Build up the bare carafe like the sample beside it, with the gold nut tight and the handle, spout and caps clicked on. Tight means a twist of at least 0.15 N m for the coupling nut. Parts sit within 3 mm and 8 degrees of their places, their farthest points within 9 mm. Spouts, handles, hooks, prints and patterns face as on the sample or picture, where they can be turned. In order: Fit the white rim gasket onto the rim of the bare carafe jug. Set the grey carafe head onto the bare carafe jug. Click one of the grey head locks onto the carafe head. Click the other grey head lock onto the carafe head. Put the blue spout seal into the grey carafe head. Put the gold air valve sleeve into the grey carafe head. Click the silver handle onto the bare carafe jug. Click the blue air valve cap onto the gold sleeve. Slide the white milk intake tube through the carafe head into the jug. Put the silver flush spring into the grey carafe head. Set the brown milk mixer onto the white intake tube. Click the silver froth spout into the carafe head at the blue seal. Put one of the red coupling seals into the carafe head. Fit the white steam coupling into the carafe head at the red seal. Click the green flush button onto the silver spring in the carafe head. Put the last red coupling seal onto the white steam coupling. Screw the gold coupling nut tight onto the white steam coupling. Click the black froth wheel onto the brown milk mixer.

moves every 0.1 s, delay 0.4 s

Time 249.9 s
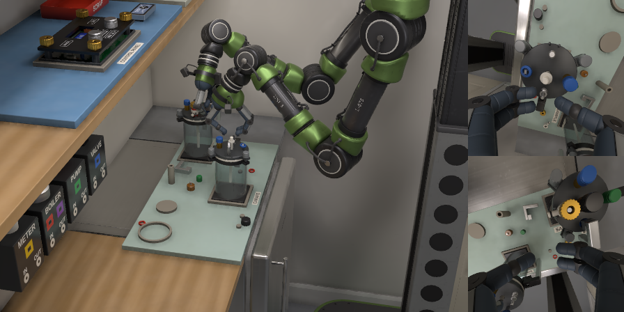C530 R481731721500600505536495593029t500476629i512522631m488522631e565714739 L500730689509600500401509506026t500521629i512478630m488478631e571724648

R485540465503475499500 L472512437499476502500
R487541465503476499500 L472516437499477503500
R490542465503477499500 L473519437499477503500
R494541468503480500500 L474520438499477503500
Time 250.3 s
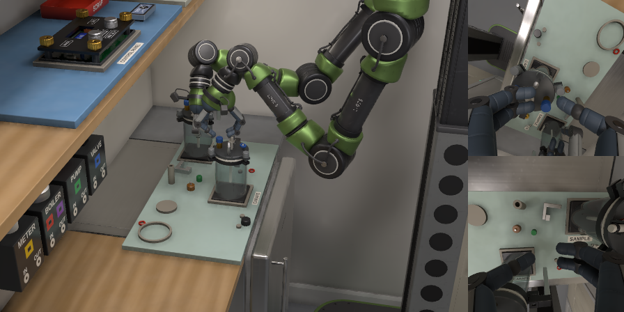C530 R475743708498600509509491599029t500476629i512522631m488522631e561711733 L492726673506600500402506483028t500523629i512478630m488478631e567724647

R497539473503483500500 L475521440499477503500
R500532482502488500500 L478521447499479503500
R501524490 L482521455499482503500
R501514496 L489519469499488502500
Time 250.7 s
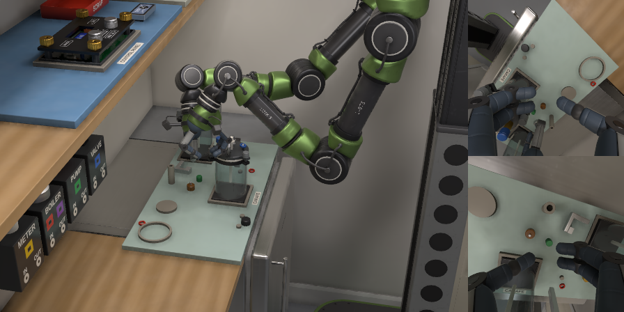C530 R471757697497599512482488598029t500476629i512522631m488522631e555705727 L483732653504600501409503458028t500523629i512478630m488478631e566724641

R502508500 L494515482499493501500
R502503501 L498511492499496501500
R502502501 L500506497
hold
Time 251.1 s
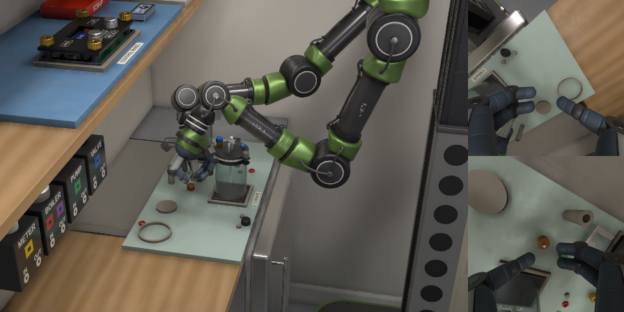C530 R470767691496599514469485594029t500476629i512522631m488522631e551700723 L475739635501600501421501438028t500523629i512478630m488478631e565724637

L501501500
hold
hold
hold
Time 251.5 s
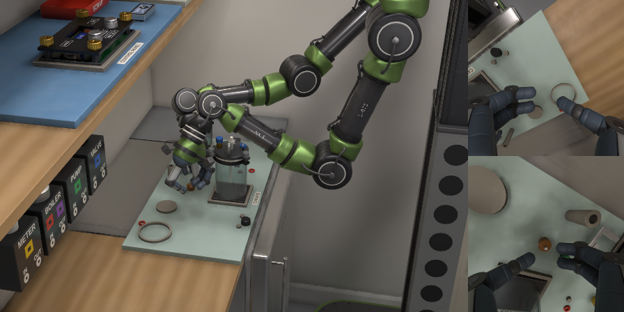C530 R470769691496599514469485594029t500476629i512522631m488522631e550700722 L474743632500600500424500435028t500523629i512478630m488478631e565724635

hold
hold
R501498502 L501499501
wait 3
R502499501
hold
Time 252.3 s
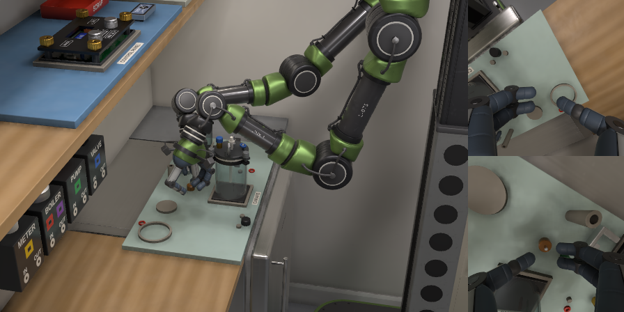C530 R470769690496599514469485594029t500476629i512522631m488522631e550700722 L474743632500600500424500435028t500523629i512478630m488478631e566724635

hold
R501506501
R501512501
R501517500
R501518500
R501517500
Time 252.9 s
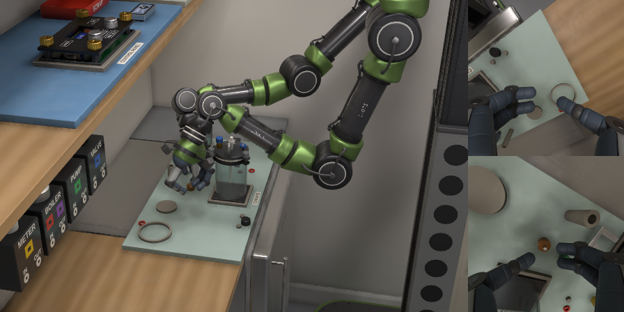C530 R470769691495599514469485594029t500476629i512522631m488522631e550700722 L474743632500600500424500435028t500523629i512478630m488478631e565724635

R502515501
R502510501
hold
hold
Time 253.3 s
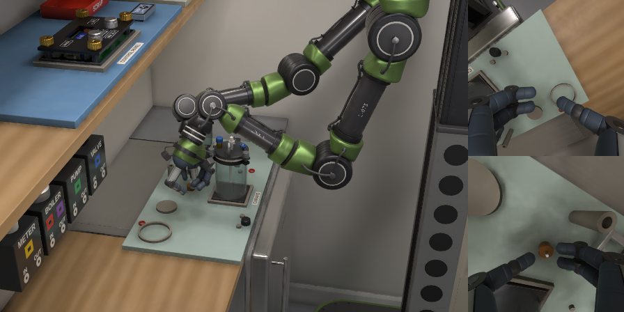C530 R470774691496599514469485594029t500476629i512522631m488522631e549699722 L474743632500600500424500435028t500523629i512478630m488478631e565724635

hold
hold
Rt500504501i500495500m500495500
hold
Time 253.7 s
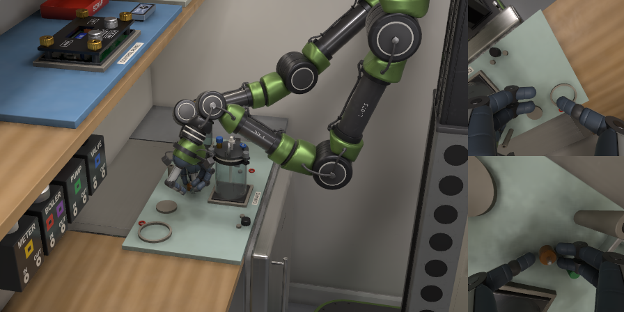C530 R470777691496599514469485594028t500477629i512522631m488522631e548697722 L474743632500600500424500435028t500523629i512478630m488478631e565724635

Rt500505501i500495500m500495500
Rt500505500i500495500m500495500
Rt500505500i500495500m500495500
Rt500503500i500495500m500495500
Rt500501499i500499499m500499499
